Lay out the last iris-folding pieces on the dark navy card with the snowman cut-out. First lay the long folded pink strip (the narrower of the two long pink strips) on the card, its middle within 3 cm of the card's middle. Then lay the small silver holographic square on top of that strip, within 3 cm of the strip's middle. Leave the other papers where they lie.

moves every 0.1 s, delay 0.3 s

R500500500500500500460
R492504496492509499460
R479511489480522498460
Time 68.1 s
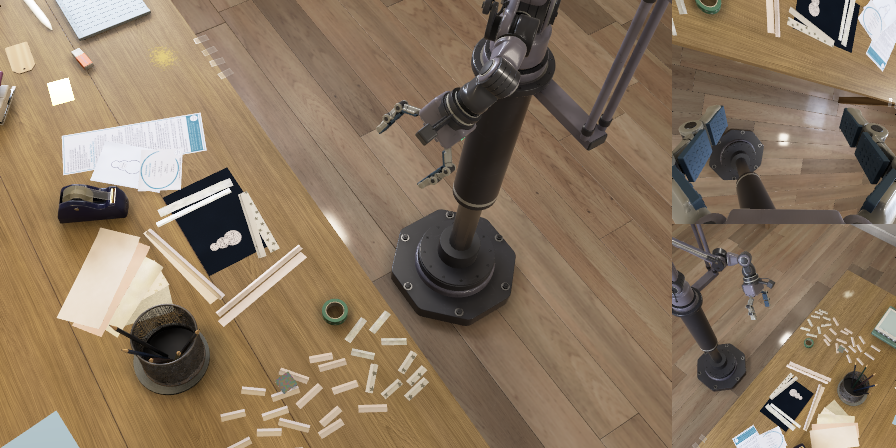C558 R533768443443582498440460570106

R471515485473531496460
R469515484471533495460
R469515484471534495460
R469516484471534494460
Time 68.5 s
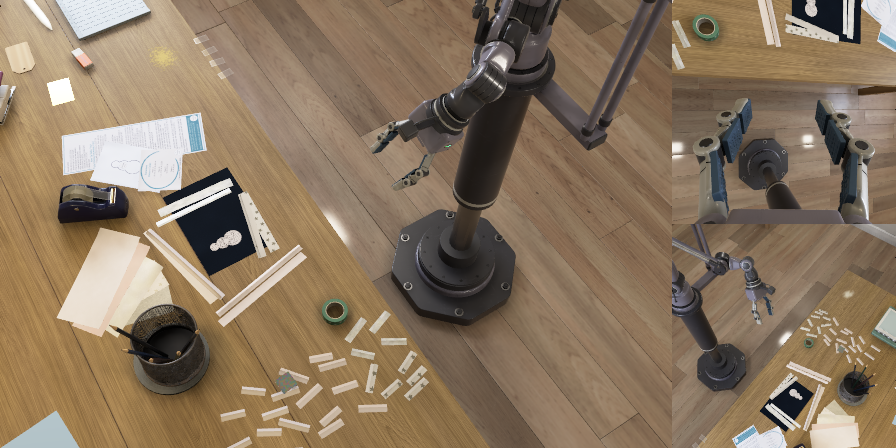C558 R527771440444583494457477587066

R469515484471533492464
R470515484472533491500
R470515484473534490500
R470515484473534489500
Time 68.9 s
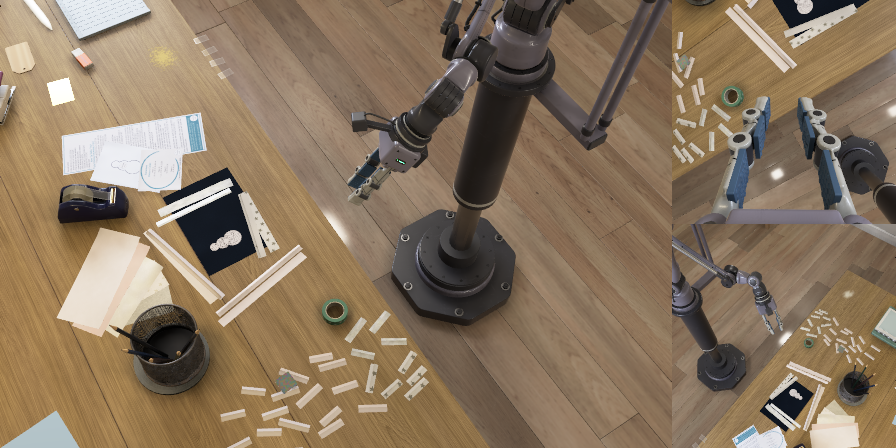C558 R513778433447583485506522597020

R470516484473533488500
R470517484473533487500
R470517485474534487500
R470518485475534486500
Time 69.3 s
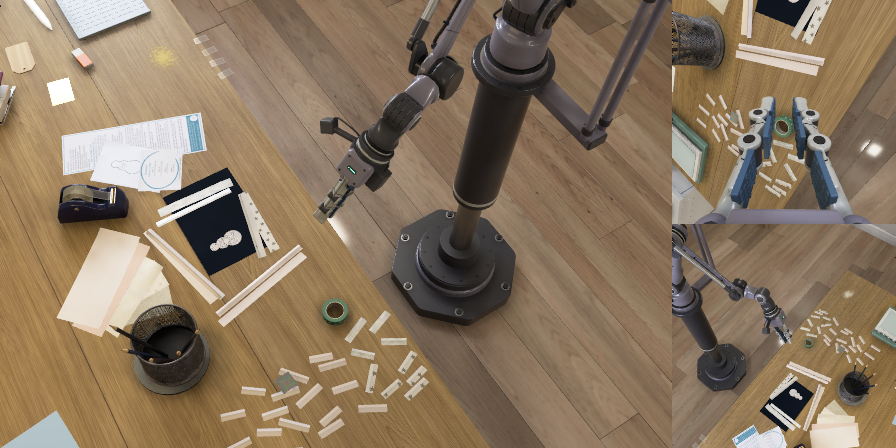C558 R500785426451584476556552565017

R471519485475533484500
R472520485475533483500
R473521486475533482500
R474522486476532481500
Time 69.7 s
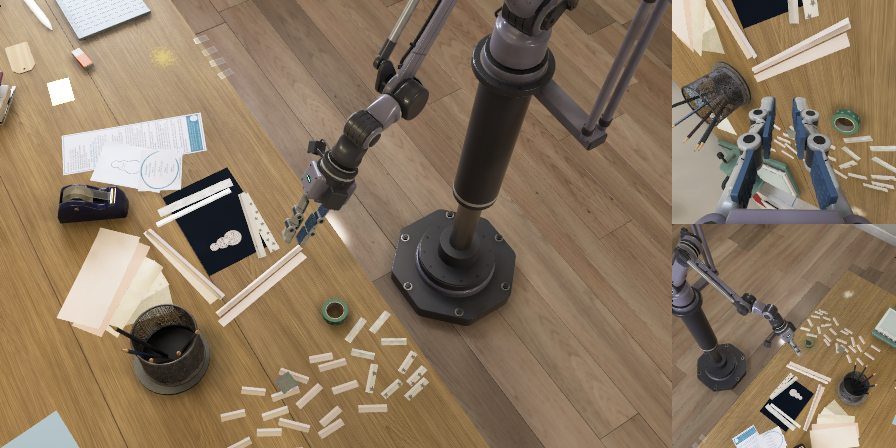C558 R486793419454583467586550506017

R473523486478531482500
R473524486480528483500
R475524487486519487500
R477523489494508494500
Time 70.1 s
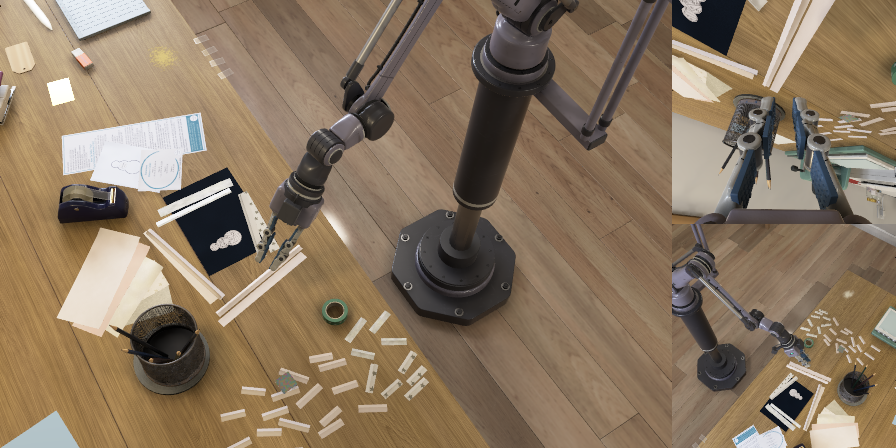C558 R474803412459581459584517449017

R484516493
R494506497
hold
hold
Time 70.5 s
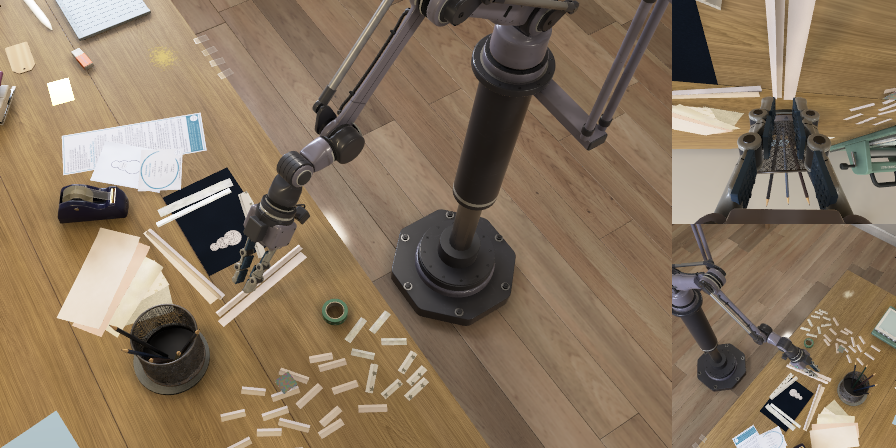C558 R464813407461580455570494429017

R500500500
hold
R497504499
R493510497500501500500
R491513496
R493514497
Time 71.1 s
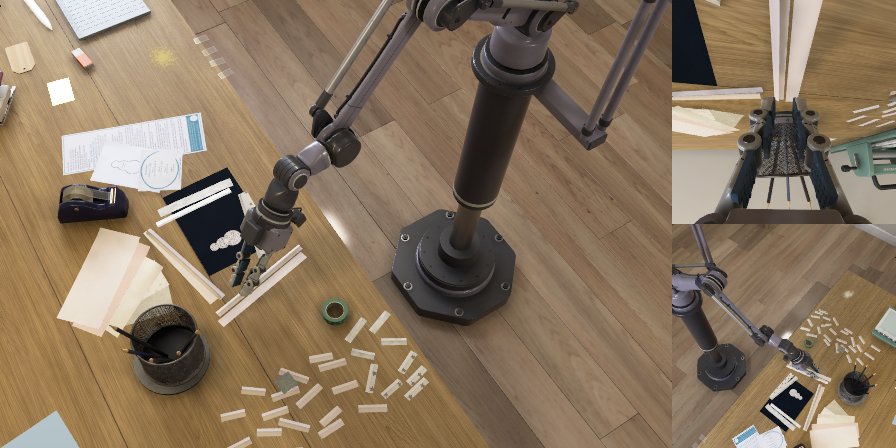C558 R463814407461580455571495430017

R496512498
R498509499
R499505500
R500503500
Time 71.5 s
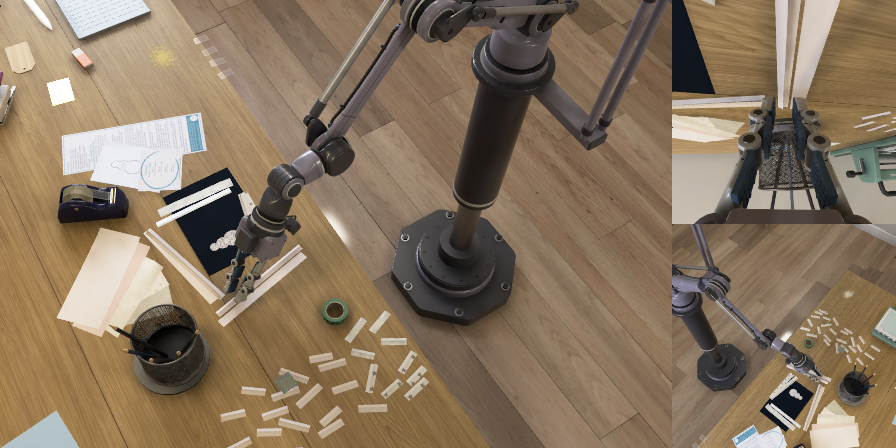C558 R460819405460580455570495429017

R500503500501500500500
hold
R501503500500500500483
hold
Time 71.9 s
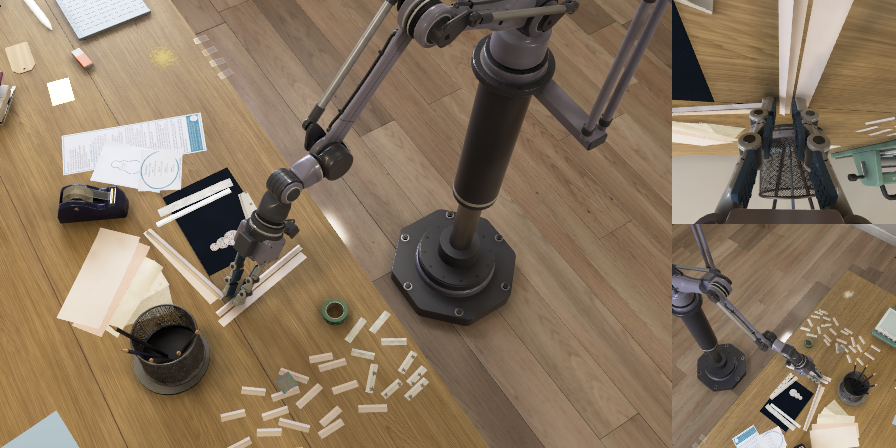C558 R459821405460580455570495429017

hold
hold
hold
hold
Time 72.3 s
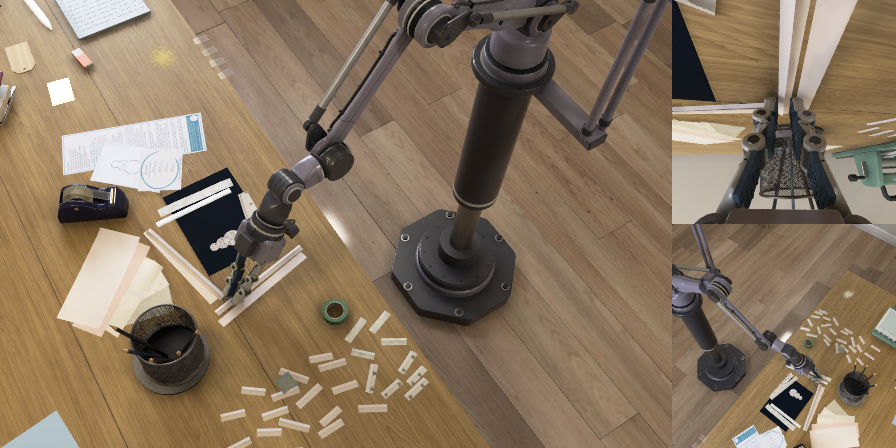C558 R459821405459579455570496429003

R500489499
R500476500
R497466506
R495464511
R496477508
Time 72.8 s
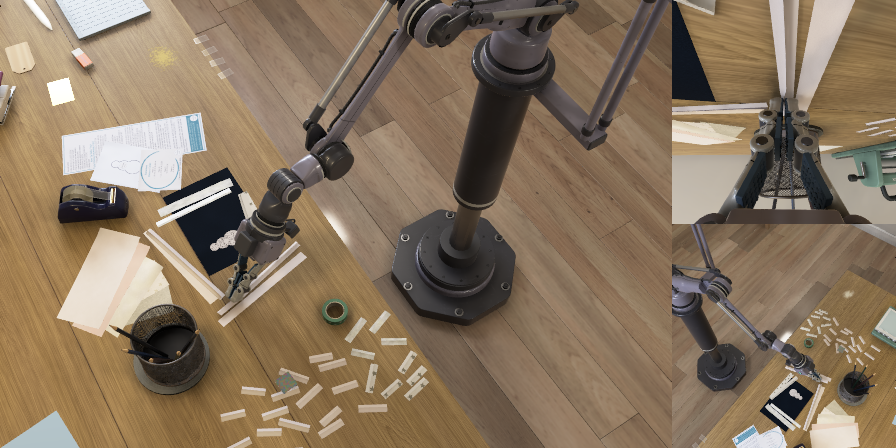C558 R459819405459580455570496429001

R498492503
hold
R500500500
hold
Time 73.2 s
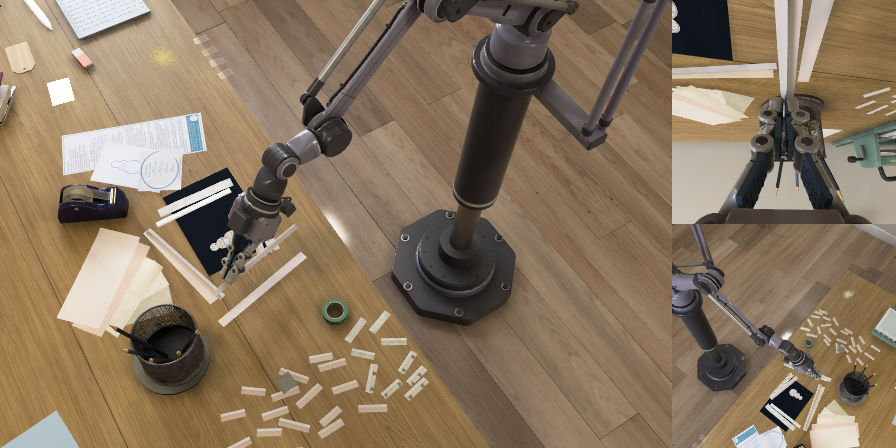C558 R458806408460580455570496429001

R496500507500495500500
R491500517501488501500
R487500524501484501500
R487499524500483501500
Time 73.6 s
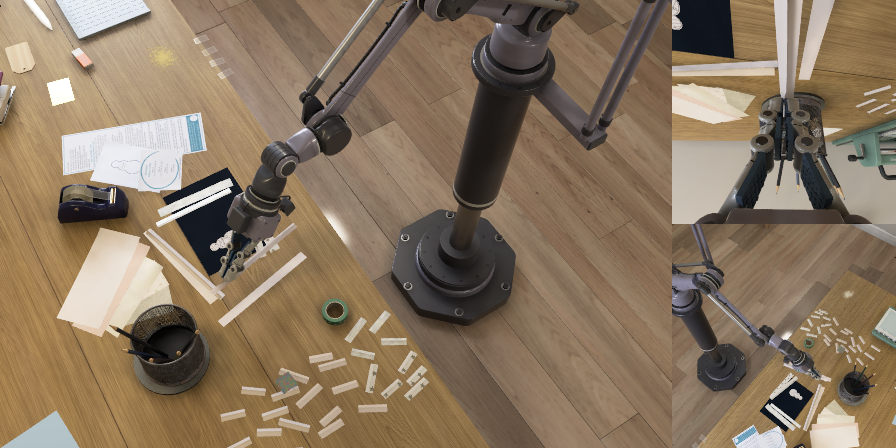C558 R458806408460580455571496430001

R487499524500483501500
R488500524501482501500
R487501524501482502500
R487502524501483502500
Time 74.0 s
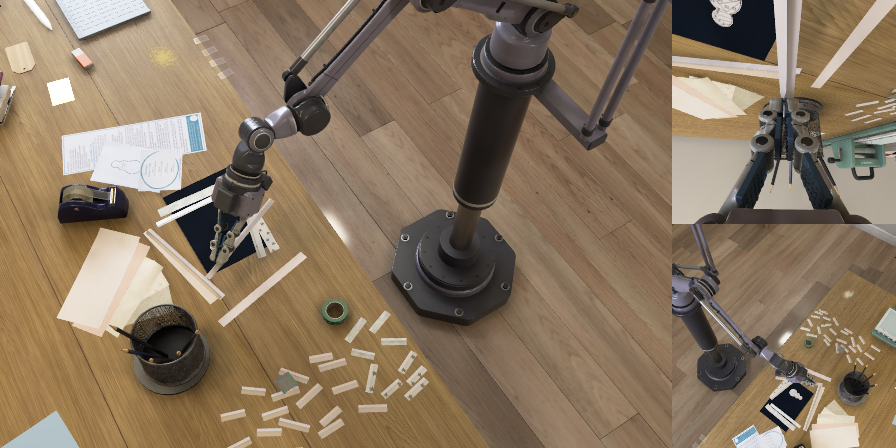C558 R452806418471580447585497448001

R490509520501484501500
R492518515501484501500
R495522509501489501500
R498522504
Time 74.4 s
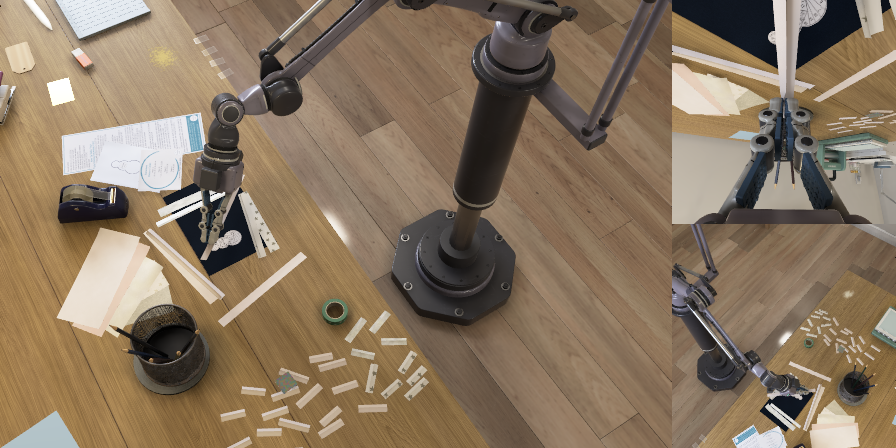C558 R447807429484580443596500472001

R500520500500499500500
R500517500
R500510500
hold
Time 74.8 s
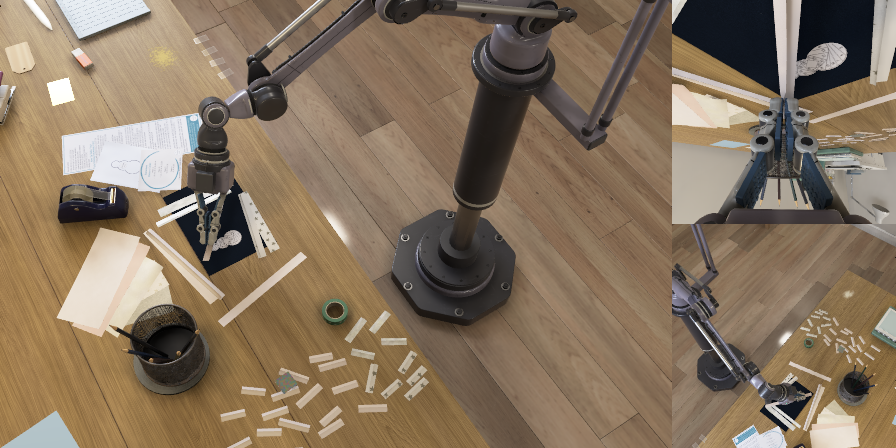C558 R445816432491581442599500485001

hold
R500500500500500500515
hold
hold
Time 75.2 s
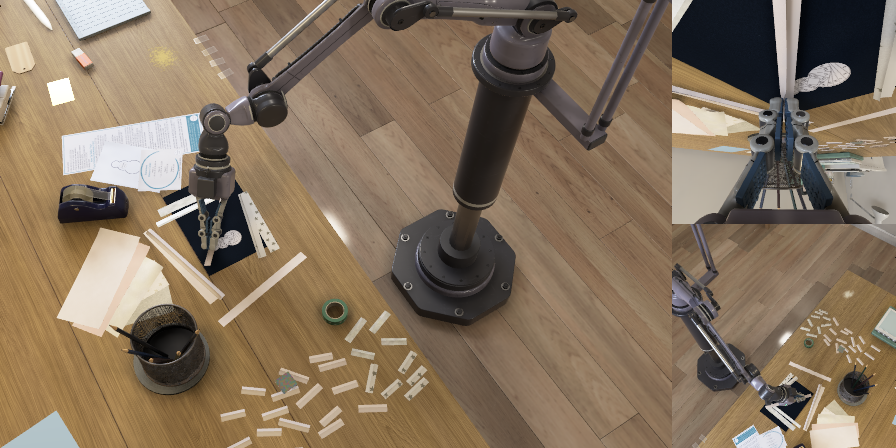C558 R445820432491581441599500485001

hold
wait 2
R503485495500501500520
R508472488500503500500
R516474475500508500500
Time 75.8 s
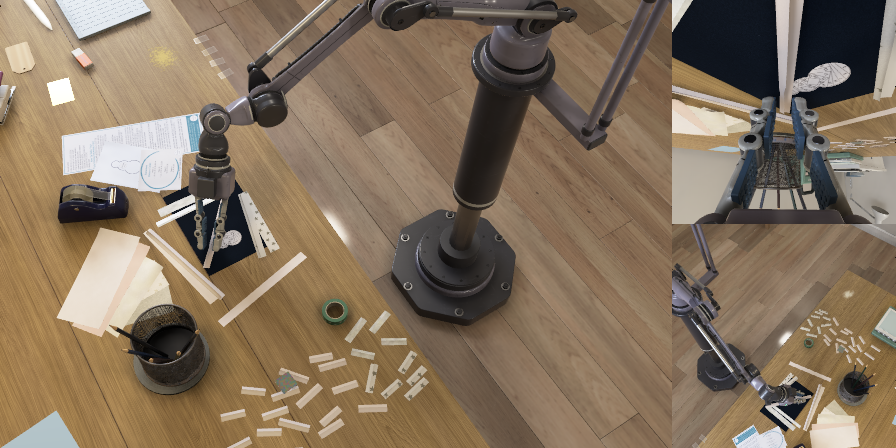C558 R445820432491580441599500485016

R522482464500514500500
R527491457500516500500
R528498456499517501500
R528501455499517501500
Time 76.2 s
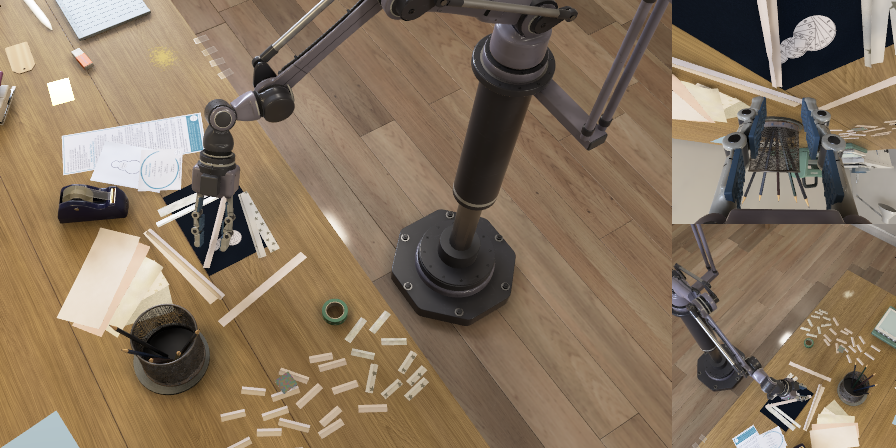C558 R449811427487580442598500479036

R528501455499517500500
R528501456500516500500
R528502456500516500500
R528503456499517500500
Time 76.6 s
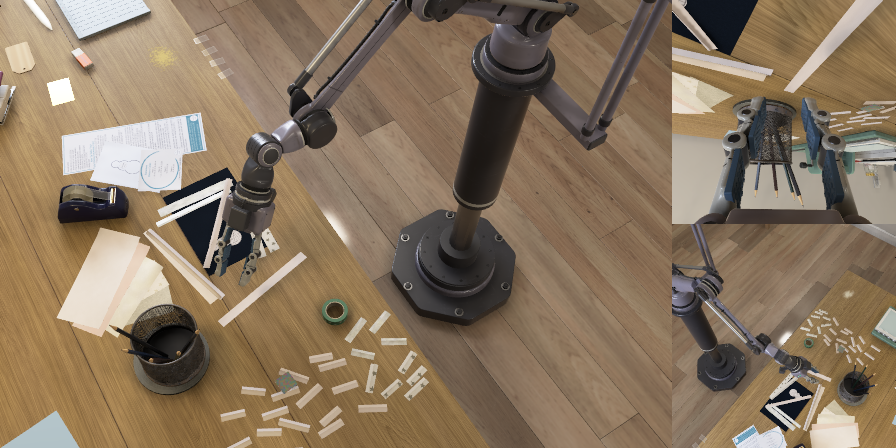C558 R461809407472580447589501455036

R528504456499517500500
R528507456499516500500
R527511458499515500500
R523512464500509500500
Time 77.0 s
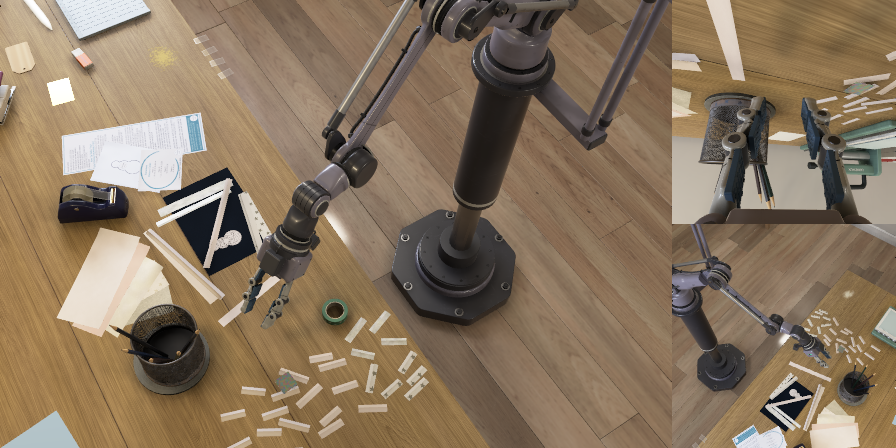C558 R473810388459579455576501434036

R518512472500503500500
R510507485
hold
R499500500
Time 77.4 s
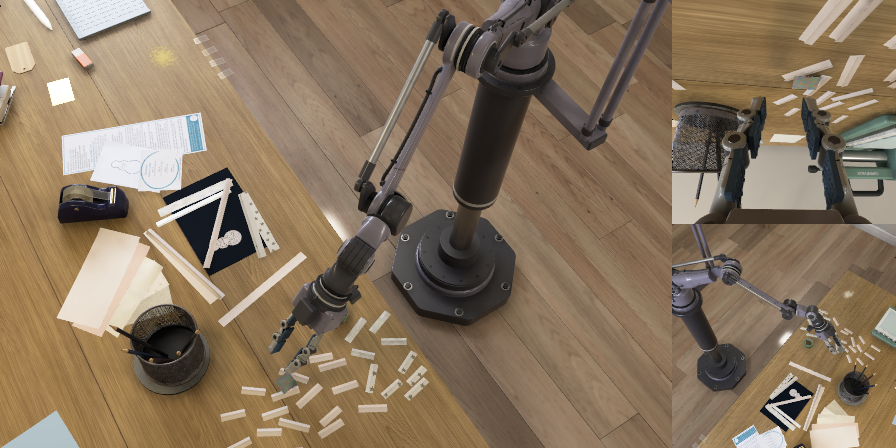C558 R485814369451579463561501421036

hold
R499502500
R494507497497496502500
R489512493494493504500
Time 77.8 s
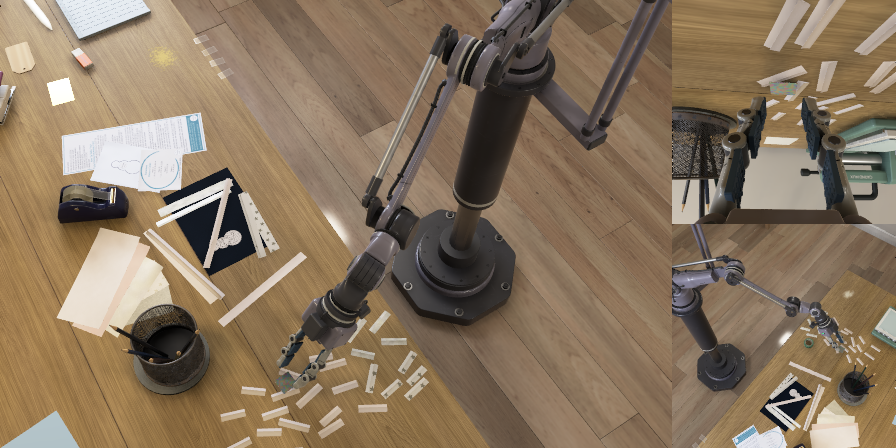C558 R488815365450579463561501421036

R490513494496495503500
R496510497
R499505500
R500502500
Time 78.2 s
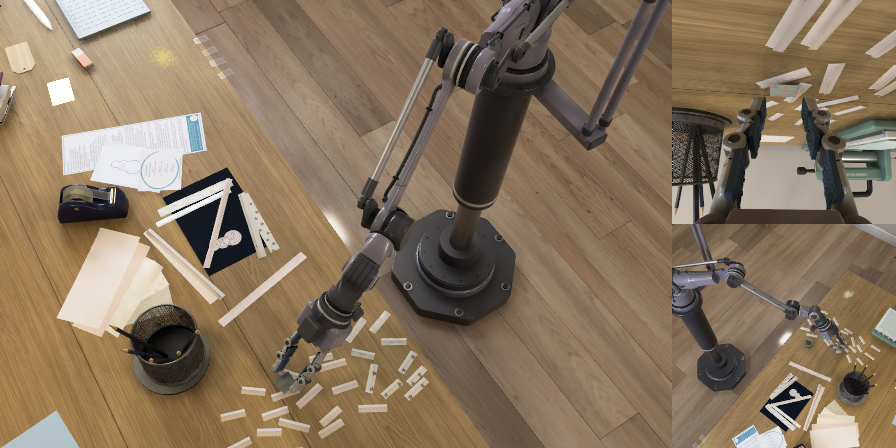C558 R485818364450575457565499424036

R500502500500500500500
hold
R500501500500500500493
hold
hold
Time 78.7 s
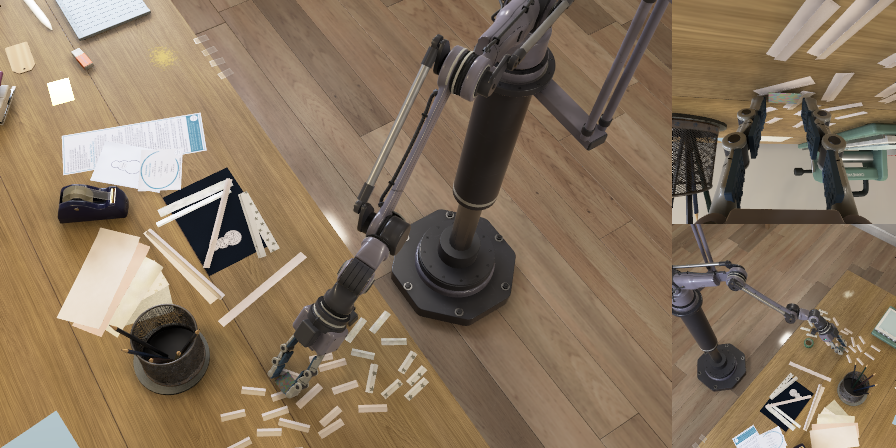C558 R484821363450574455566499425036

hold
hold
hold
R500495501
